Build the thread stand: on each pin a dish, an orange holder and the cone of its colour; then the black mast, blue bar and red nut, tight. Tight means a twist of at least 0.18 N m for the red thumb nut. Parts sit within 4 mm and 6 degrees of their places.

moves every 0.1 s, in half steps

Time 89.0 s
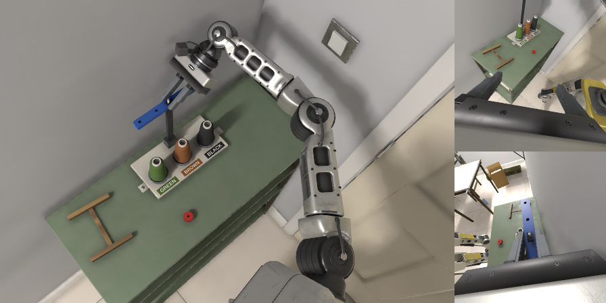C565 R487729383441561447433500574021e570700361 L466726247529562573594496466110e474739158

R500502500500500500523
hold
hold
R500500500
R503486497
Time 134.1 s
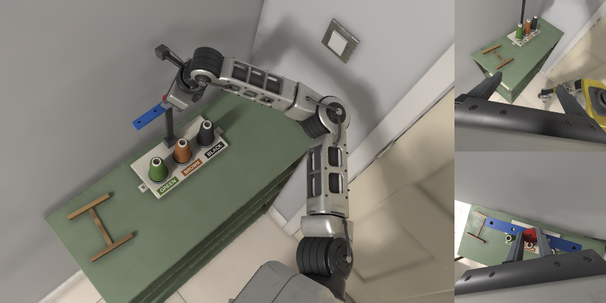C565 R487726384462591518542499591025e576696360 L466726247529562573594496466110e474739158

R502500504499604501500
R501500501500596500500
R501500499500576500500
R501500499500556500500
R501500501500544500500
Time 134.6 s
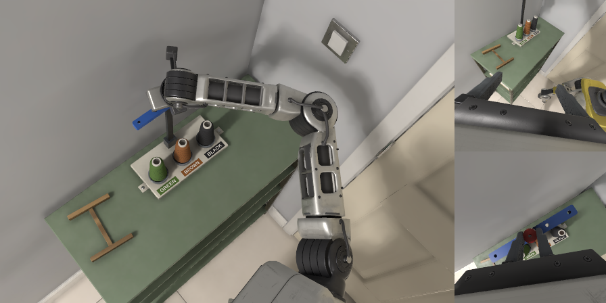C565 R488726385485590540593500536025e567691359 L466726247529562573594496466110e474739158

R501500501500540500500
R501500501500538500500
R501500501500536500500
R501500499500538500500
R501500499500538500500
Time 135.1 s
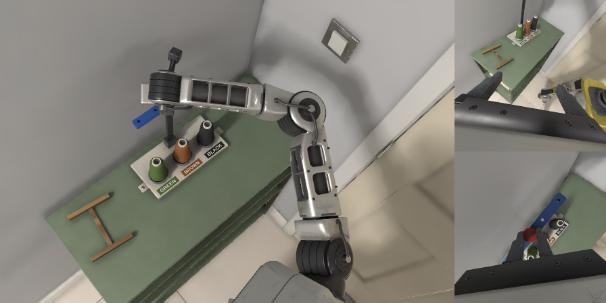C565 R488726385499590543600500501024e560688357 L466726247529562573594496466110e474739158

R501500499500538500500
R503500500500540500500e470484488
R503500500500540500500
R503500500500540500500
R503500500500540500500
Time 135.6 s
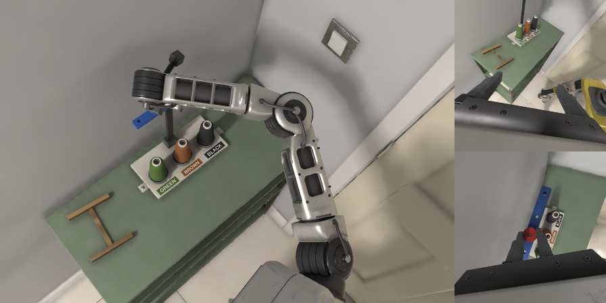C565 R488726385514590540595500467024e552685355 L466726247529562573594496466110e474739158

R503500500500540500500
R500500500500486500500
hold
hold
hold
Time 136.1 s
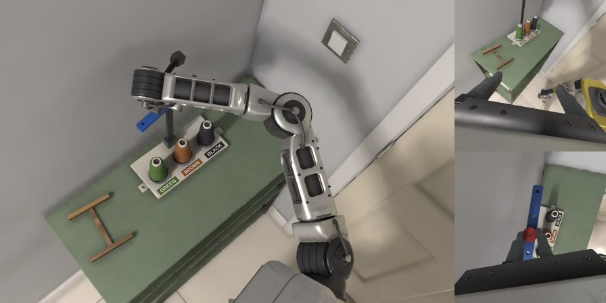C565 R488726385514591540594501466024e552686355 L466726247529562573594496466110e474739158

hold
hold
R500500500500508500500
R500500500500516500500
R500500500500522500500
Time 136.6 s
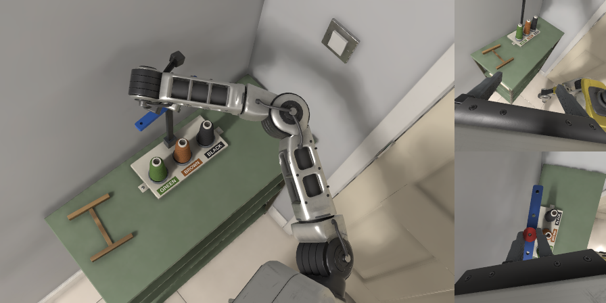C565 R488726385516590539592500461024e550685354 L466726247529562573594496466110e474739158

R501500499500526500500
R501500499500524500500
R501500499500520500500
R501500499500514500500
hold
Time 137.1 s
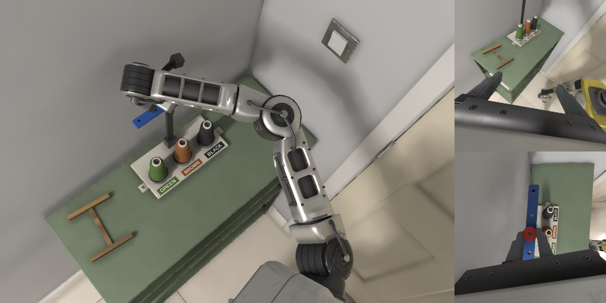C565 R488726385523590536584500446025e546685353 L466726247529562573594496466110e474739158

hold
R503500500500512500500
R503500500500520500500
R503500500500522500500
R503500500500520500500
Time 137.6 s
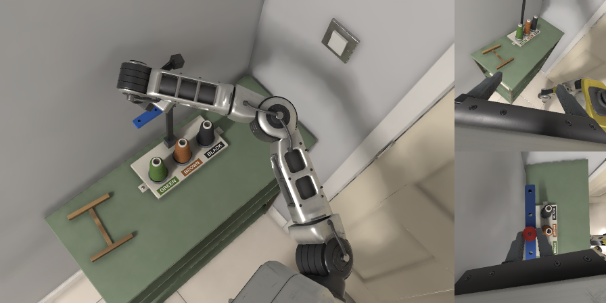C565 R488726385526590534579500439025e544685352 L465726247529562573594496466110e474739158

R501500499500514500500
hold
hold
R503500500500502500522
hold
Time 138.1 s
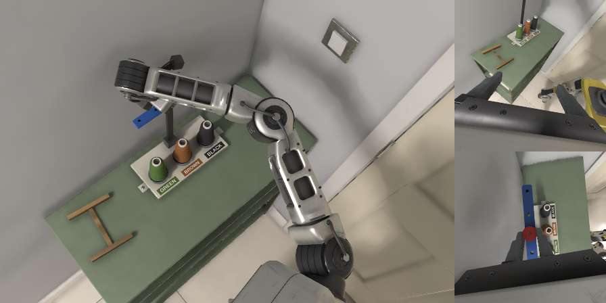C565 R488726385528590533576500435037e543685351 L466726247529562573594496466110e474739158

hold
hold
R500484500
R500458500
R509446487504492498500
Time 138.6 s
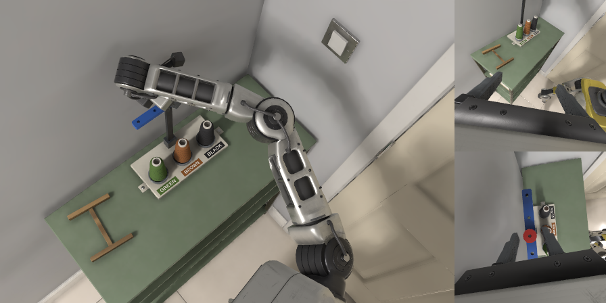C565 R489722385528590532575500434047e543684350 L466726247529562573594496466110e474739158

R529450469508480494500e541470506
R542466458511472491500e561468511
R548484452512468493500e566482515
R548496452512468493500e563498518
R547498453514468491500e557504515
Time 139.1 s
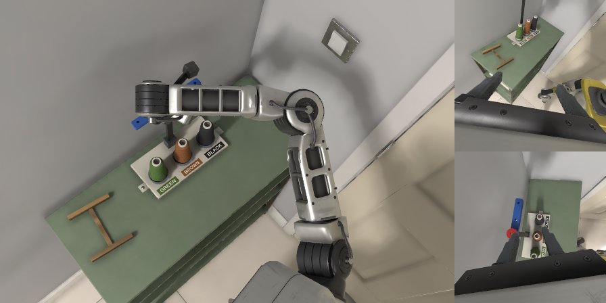C565 R499714374523585548589501455047e557679353 L466726247529562573594496466110e474739158

R541498456512472493500e546502510
R531500466510478495500e536500506
R521500478506486497500e523498502
R508500491501494499500
hold
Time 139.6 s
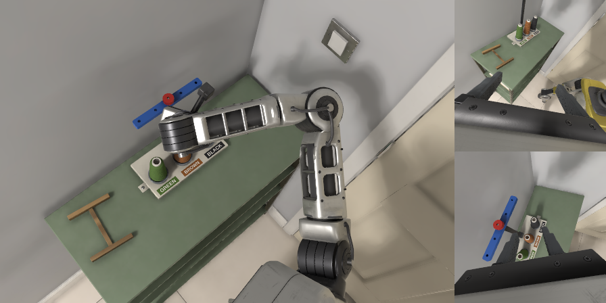C565 R506714366516580558596501472047e566679355 L466726247529562573594496466110e474739158

hold
hold
hold
hold
hold
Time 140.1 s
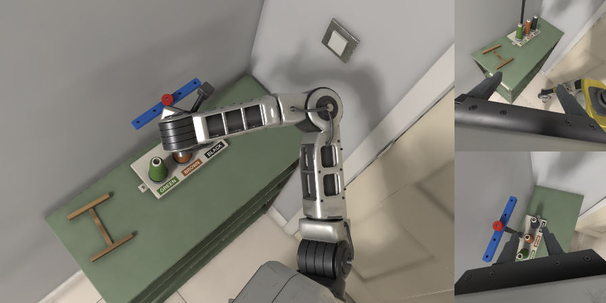C565 R506714366517580558596501472047e566679355 L466726247529562573594496466110e474739158

hold
hold
hold
hold
hold
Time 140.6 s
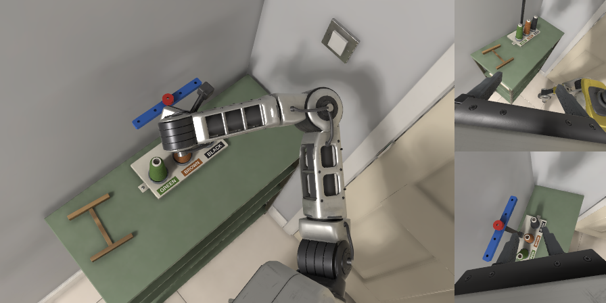C565 R506714366517580558596501472047e566679355 L466726247529562573594496466110e474739158

hold
hold
hold
hold
hold
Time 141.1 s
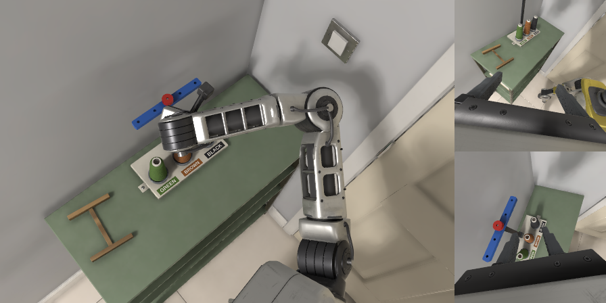C565 R506714366517580558596501472047e566679355 L466726247529562573594496466110e474739158

hold
hold
hold
hold
hold
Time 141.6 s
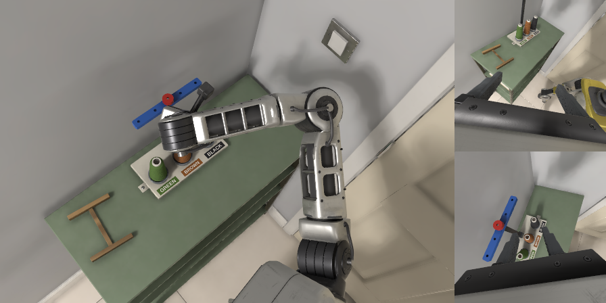C565 R506714366517580558596501472047e566679355 L466726247529562573594496466110e474739158

hold
hold
hold
hold
hold
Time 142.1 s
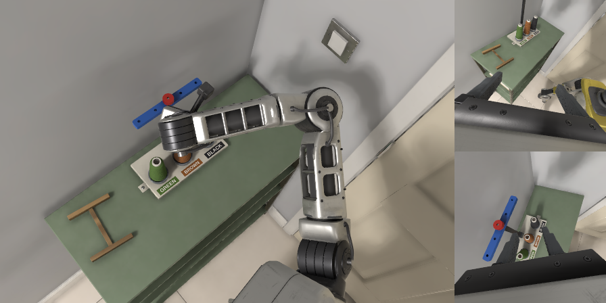C565 R506714366517580558596501472047e566679355 L466726247529562573594496466110e474739158

done
